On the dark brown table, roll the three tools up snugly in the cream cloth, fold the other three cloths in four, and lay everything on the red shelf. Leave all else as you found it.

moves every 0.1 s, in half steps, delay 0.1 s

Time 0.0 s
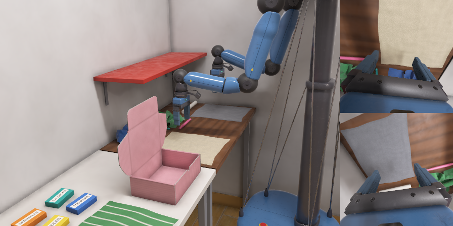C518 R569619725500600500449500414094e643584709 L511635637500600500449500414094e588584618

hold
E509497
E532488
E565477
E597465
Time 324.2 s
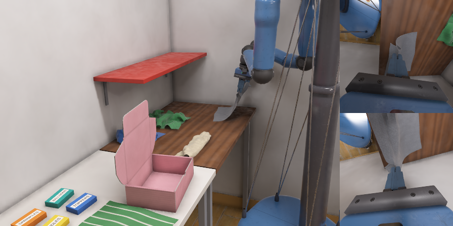C518 R618611746479597511412476541002e681573681 L596613699479597510412476540002e605573615

R503450494505500517500 L503460494508500517500
R503450494506500516500 L504458496506500516500
R503452494508500517500 L504458496508500514500
R503452494508500517500 L504458496509500516500
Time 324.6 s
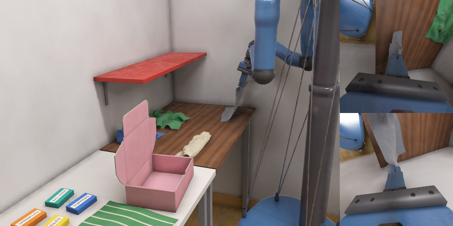C518 R618600745466593516416463539002e684573676 L597604698467593516415463539002e605573613

R503450494506500516500 L504458496506500516500
R503454494508500514500 L502468496504500513500
R503472497505500509500 L501484499
hold
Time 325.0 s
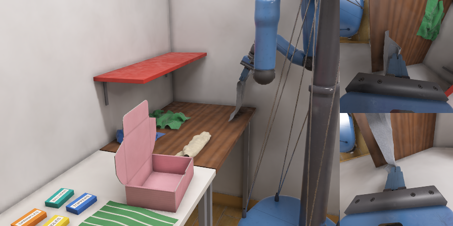C518 R619591744458588520420453537002e686572673 L597598697459589519419455537002e606573612

hold
hold
R500500500
hold
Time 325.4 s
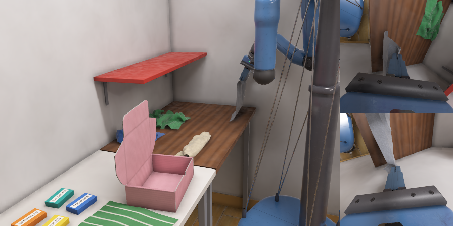C518 R619591744457588520420453537002e686572673 L597597697459589519419455537002e606573612

hold
R500496500 L499496499
R500494500499500499500 L499494499
R501490499 L501490499
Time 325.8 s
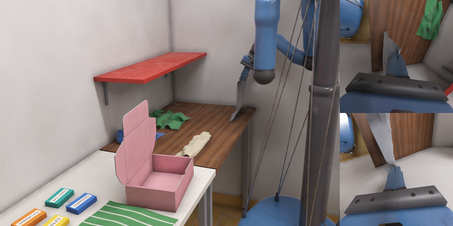C518 R619590744458588520420453537002e686572673 L597597697459589519419455537002e606573613

R501486499497498497500 L501484499500500497500
R501482499497498494500 L501480499499500496500
R501480499497500494500 L501480499499500496500
R501482499496500496500 L501480499497500497500
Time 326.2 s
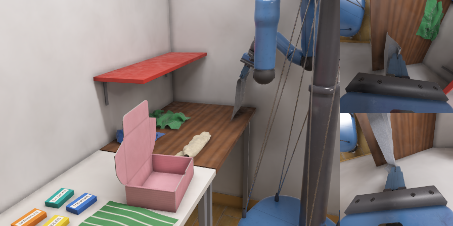C518 R620587743460590519418456537002e684573676 L598594696461590518418457537002e606573614

R501484499496500496500 L501482499497500497500
R500488500 L503488500
R500492500 L501492499
hold
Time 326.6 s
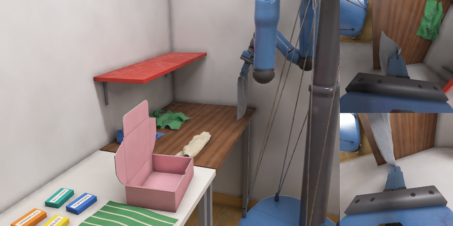C518 R620584743462591517417459538002e682573679 L598590696463591517417459538002e606573616

hold
L500500500
hold
hold
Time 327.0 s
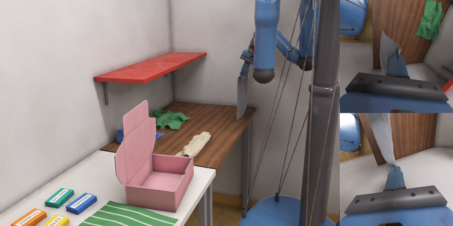C518 R620584743462591517417459538002e682573679 L598590696462591517417459538002e606573616

hold
hold
hold
hold
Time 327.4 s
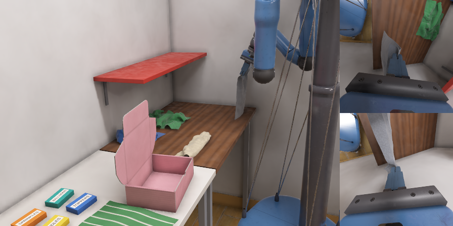C518 R620584743462591517417459538002e682573679 L598590696462591517417459538002e606573616

hold
hold
hold
hold
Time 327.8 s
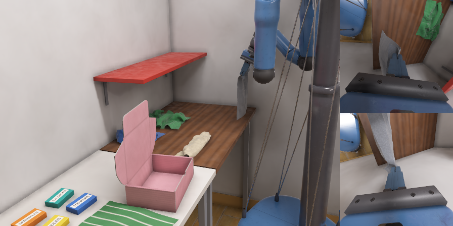C518 R620584743462591517417459538002e682573679 L598590696462591517417459538002e606573616

hold
hold
hold
hold
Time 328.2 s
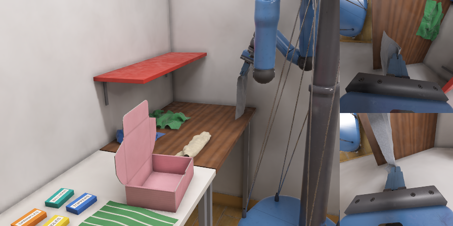C518 R620584743462591517417459538002e682573679 L598590696462591517417459538002e606573616

hold
hold
hold
hold
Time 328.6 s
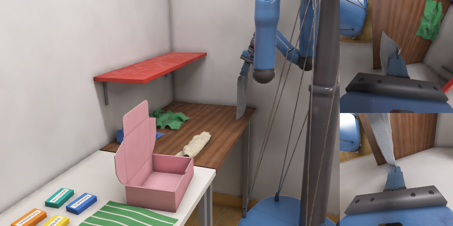C518 R620584743462591517417459538002e682573679 L598590696462591517417459538002e606573616

hold
hold
hold
hold
hold
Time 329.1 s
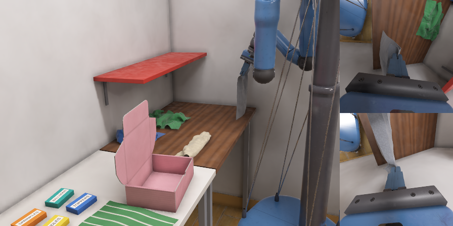C518 R620584743462591517417459538002e682573679 L598590696462591517417459538002e606573616

hold
hold
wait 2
R497500500 L499500501
R493500501 L494500503
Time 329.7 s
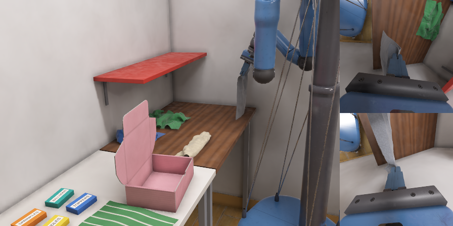C518 R620584743462591517417459538002e682573679 L598590696462591517417459538002e606573616

R488502505500500497500 L487502507500500497500
R483504508 L481504509
R477506510499500499500 L477506510
R475508512 L477508510499500499500
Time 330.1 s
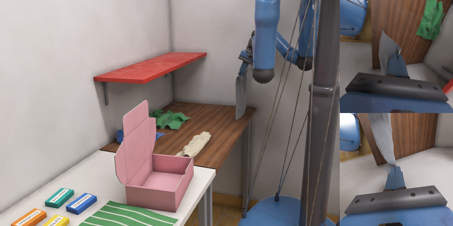C518 R617584744464592517417460538002e680573682 L595591697464592517417460538002e606573617

R475508512500500497500 L477508510
R477510510499500496500 L477508510499500499500
R477510510497500497500 L477510510499500496500
R478512509497500497500 L478514509497500494500
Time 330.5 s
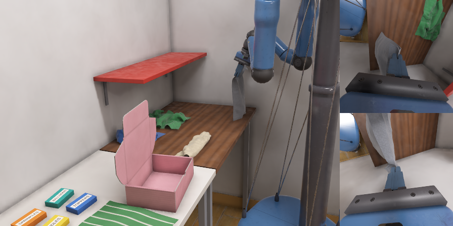C518 R611587747466593515416463539002e676573687 L590593700465592516416462539002e605573619

R478514509499500496500 L480514510499500496500
R478514509497500494500 L480514510499500496500
R480514510499500496500 L480516508499500496500
R481516509499500496500 L481516509499500496500
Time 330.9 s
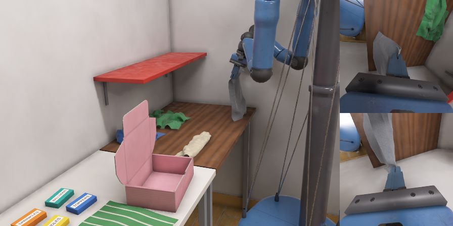C518 R606590749469594514415466539002e672573691 L585596702469594515414466539002e604572620

R480516508499500496500 L481516509497500494500
R480516508499500496500 L483516508
R481518509497500494500 L483518508497500497500
R481518509 L483520508497500494500
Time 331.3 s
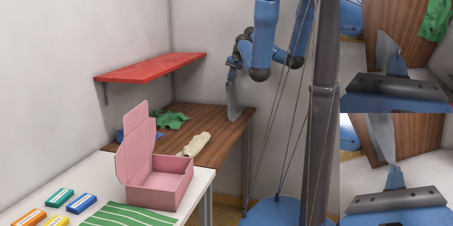C518 R602593751472595513414469540002e670573693 L581600704472595513413469539002e603572621

R483520508497500497500 L483520508497500494500
R484520506497500494500 L483520508499500496500
R486518505 L487518507499500496500
R488516505497500497500 L488516505
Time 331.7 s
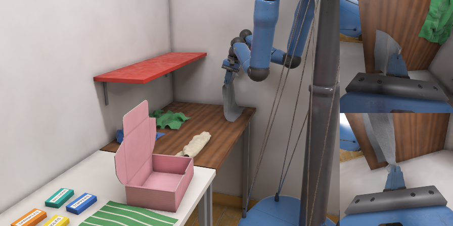C518 R598598753476596511412474540002e666572696 L577604706476596512412473540002e602572623

R491512505 L493510504499500499500
R494506503 L496506501
hold
R501500499
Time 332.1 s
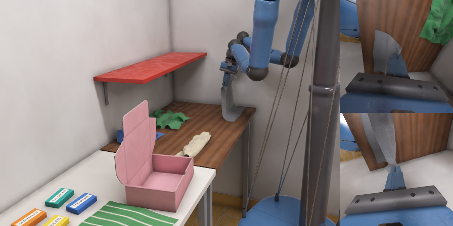C518 R596601754477597510412475541002e664572697 L575607707477597511412475540002e601571624

R501500499 L501500499
hold
hold
hold
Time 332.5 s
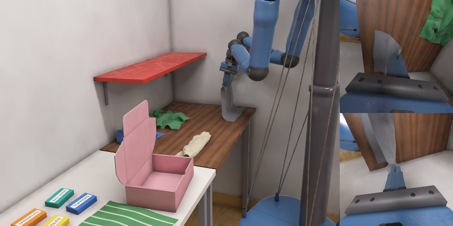C518 R596601754477597510412475541002e665572697 L575607707477597511412475540002e601572624

R497502500 L497502500
R494504503500500497500 L494506503499500499500
R488510505 L490510504
R484516506 L484516506
R481520509 L481520509501500499500
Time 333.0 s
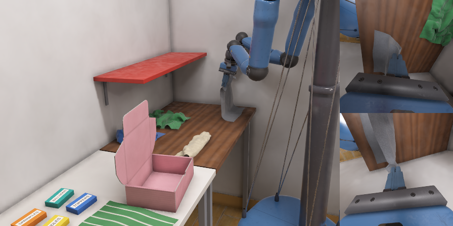C518 R594603755479597510412476541002e663571698 L574609707478597510412476540002e601571625

R480522510499500499500 L480522510500500497500
R477522510 L478522512
R477522510 L480522510
R478522509499500499500 L478524509499500499500
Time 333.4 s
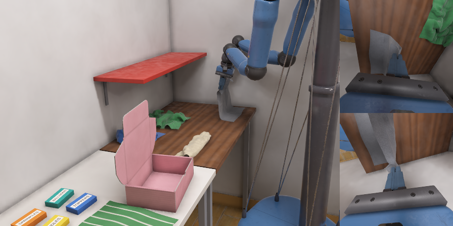C518 R590608757479597509412477541002e660570701 L569614710479597510411477540002e599571627

R480524508 L478524509
R477524510 L478522509500500497500
R477524510500500497500 L478522509
R477524510 L477524510
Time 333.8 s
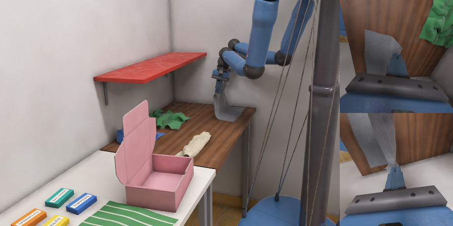C518 R585613759480598508411478541002e657569703 L565619712481598509411479540002e598570629

R475524512 L475526512
R475526512 L474528513
R473528512 L473528514
R471528513 L471528513
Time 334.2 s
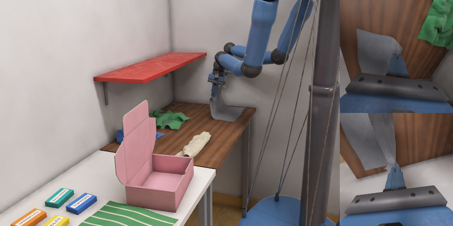C518 R579619762481598508411480541002e651567707 L558626715481598509411479541002e595569634

R471526513 L473528512
R477524510 L477526510
R481522509 L481522509
R487516507 L487514507
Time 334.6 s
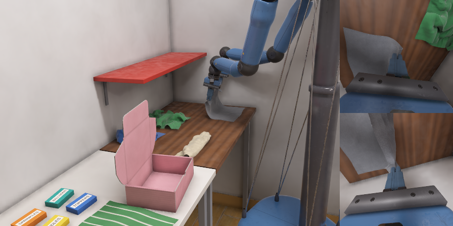C518 R574625764481598508411480541002e647565709 L553631717481598509411479540002e593567637

R496512501499500499500 L494510503499500499500
R510506493496500493500 L507506496496500493500
R525502488495500488500 L519502491493500487500
R536502483494500484500 L529502487494500484500
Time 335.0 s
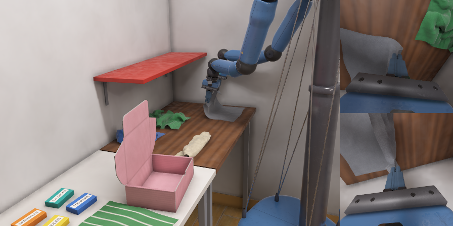C518 R574628764485599506410484541002e645564711 L553634717484599507410483541002e591566639

R542504481492500483500 L532502484492500483500
R540506482494500484500 L532504484492500483500
R537508485492500486500 L527506488494500484500
R533512486492500486500 L525510488492502486500
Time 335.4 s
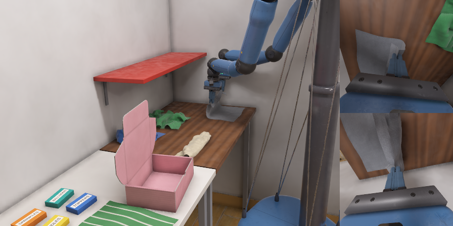C518 R581629761495600502409495542002e646564710 L558635715496600503409495541002e591566639

R530518486494500484500 L523514490492500486500
R529522484494498484500 L523516490494500484500
R529522484494500484500 L523518487494500484500
R529520487492500486500 L522516488492500486500
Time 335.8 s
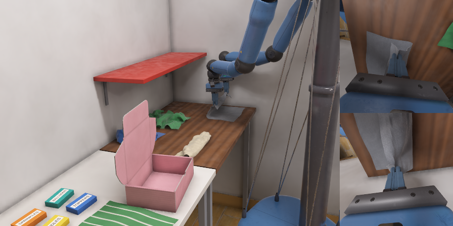C518 R588633757507600497409508541002e646564710 L564638712507600497409508542002e590565641

R527520488493500487500 L523516490493500487500
R525522488495500488500 L522516491495500488500
R525524488495500488500 L523518490495500488500
R523524490495500488500 L522516491495500488500
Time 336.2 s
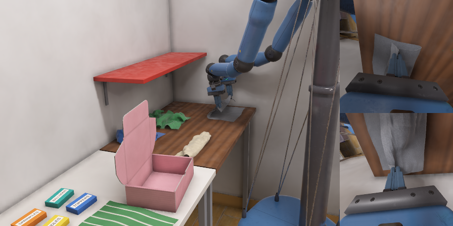C518 R594638755517598492411519541002e645564711 L569642710517598492411519541002e589564643

R523524490495500488500 L522516491495500488500
R523524490495500488500 L519516491495500488500
R525524488496500490500 L519516491496500490500
R525524488496500493500 L519516491496500490500
